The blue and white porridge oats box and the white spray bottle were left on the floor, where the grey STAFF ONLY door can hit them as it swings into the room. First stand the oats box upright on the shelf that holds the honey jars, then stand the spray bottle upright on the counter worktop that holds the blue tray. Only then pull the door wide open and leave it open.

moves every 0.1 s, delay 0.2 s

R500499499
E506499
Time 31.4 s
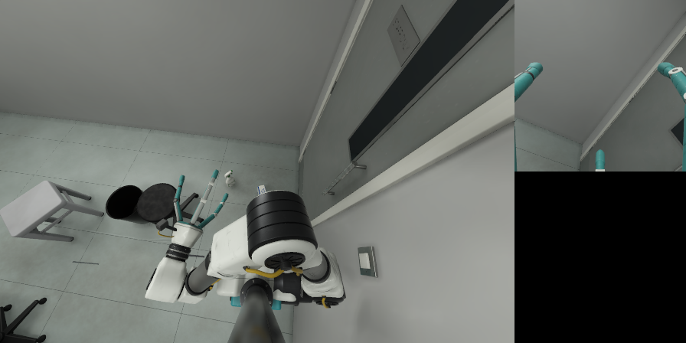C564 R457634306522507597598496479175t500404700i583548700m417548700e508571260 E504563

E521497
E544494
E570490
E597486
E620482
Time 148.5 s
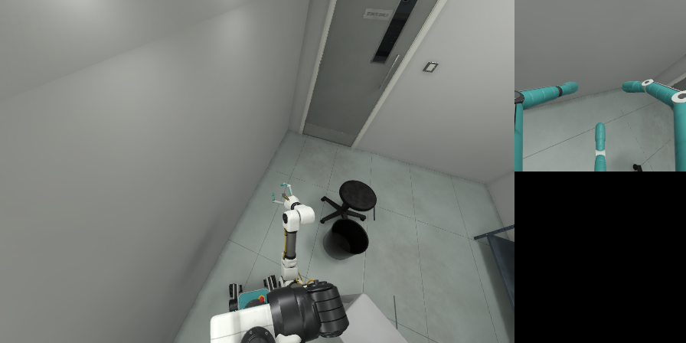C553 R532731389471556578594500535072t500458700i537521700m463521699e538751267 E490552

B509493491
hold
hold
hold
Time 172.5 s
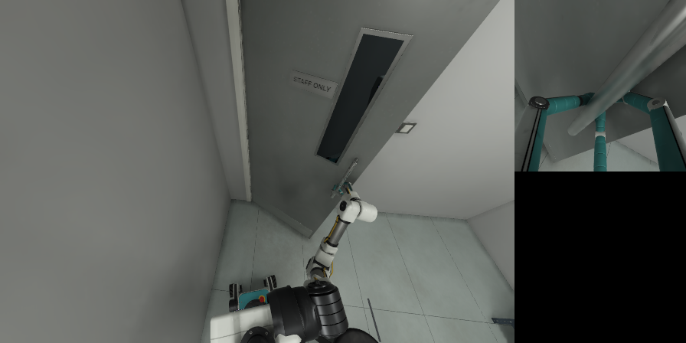C553 R619718393503556583600500496007t500490699i508505700m491505700e573742284 E490552

R502498508 B491501500
R501498509 B491501500
R501498509 B491501500
R501498510 B491501500
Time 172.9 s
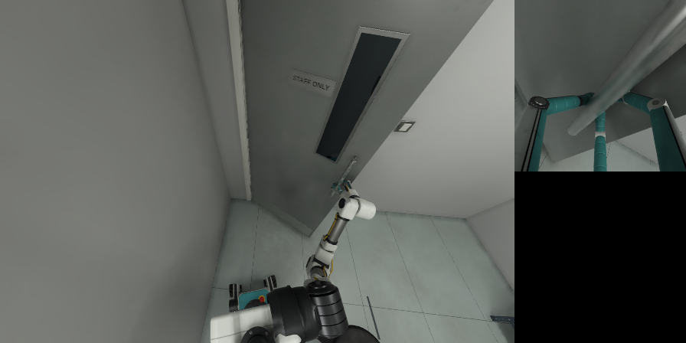C553 R619718396503556583600500496007t500490699i508505700m491505700e573741286 E490552

R502498511 B490501500
R502498511 B489501500
R501498511 B489501500
R501498511 B489502499
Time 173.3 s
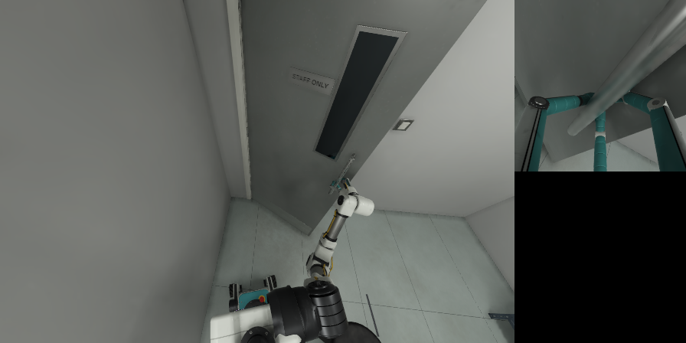C553 R619718400503556583600500496007t500490700i508505700m491505700e573740288 E490552

R501498512 B490502499
R502498511 B489501500
R502498512 B489501500
R502498512 B489501500
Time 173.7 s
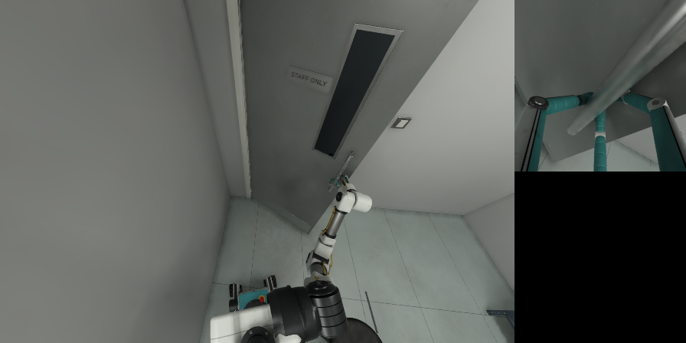C553 R618718404503556583600500496007t500489700i508505700m491505700e573739291 E490552

R502498512 B489501500
R502498512 B489502500
R502498512t500510497 B489502500
R502498512 B489501500
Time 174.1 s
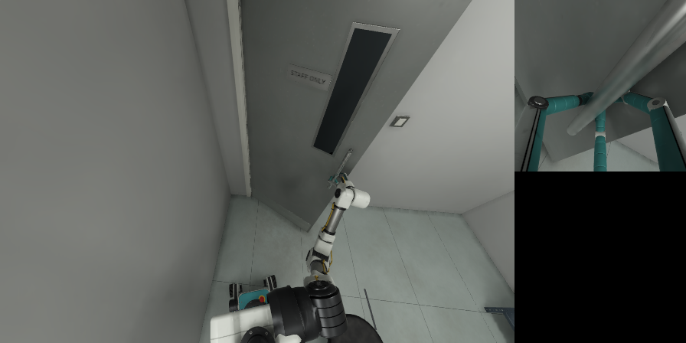C553 R618718409503556583600500496008t500489700i508505700m491505700e574737293 E490552

R502498511 B489501500
R503498511 B490501500
R502498511 B490501500
R502498511 B490501499
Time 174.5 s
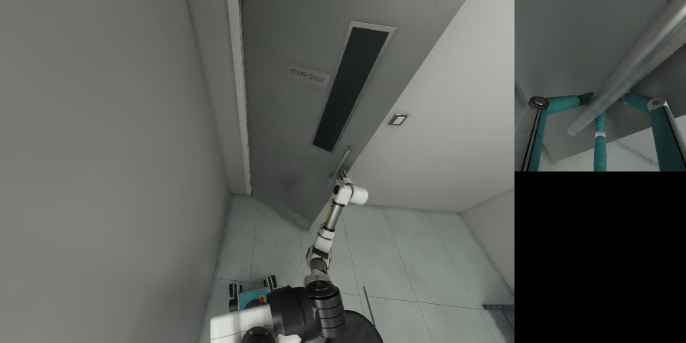C553 R617718414503556583600500496007t500489700i508505700m491505700e574735296 E490552

R502498510t500510496 B490502499
R502498509e507494505 B491502500
R502498509t500511496e507494505 B491501500
R502498508e506494505 B491501500
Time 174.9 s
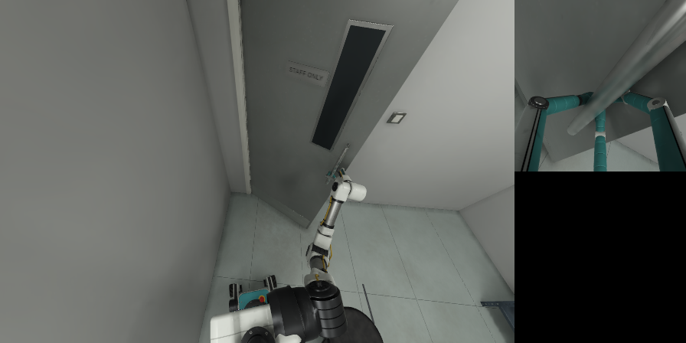C553 R617718418503556583600500496008t500489700i508505700m491505700e573734299 E490552

R503498508500499500500e504494507 B492501500
R503498507 B493501500
R503498507 B493501500
R503498506 B493501500
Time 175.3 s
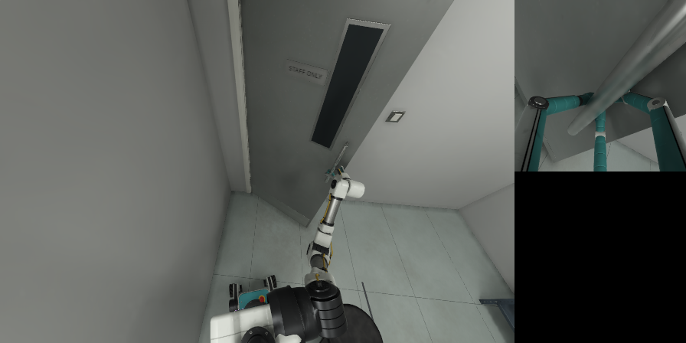C553 R617718422503556583600501496007t500490699i508505700m491505700e575732301 E490552

R503498506 B493500500
R502498505 B494500500
R503498504 B495501500
R503498503 B496501500
